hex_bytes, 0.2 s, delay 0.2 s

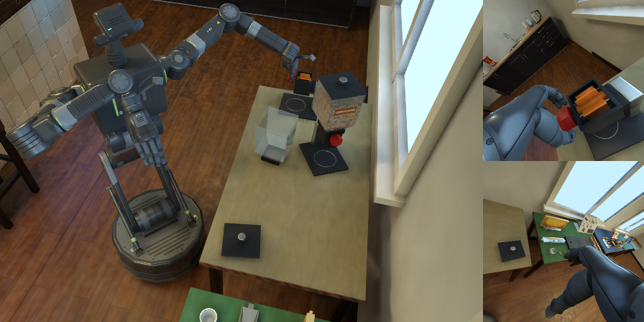R -255 895 829, 0 100 0, 56 0 -83, 96, tips 15 -12 123, 21 106 124, 4 106 125, -13 107 122, -28 104 102. L 273 1180 1601, 1 100 0, -24 0 -97, 54, tips 15 -12 124, 24 -81 125, 6 -81 125, -10 -41 59, -22 -41 53. Base. Camera 2193, 2 75 66, 100 -2 0

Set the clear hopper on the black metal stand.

8018048018008008000008008008008008008008008008008008008008008008007C383F70C7FF80281C648800800800800800800800800800801800814804807811800800800
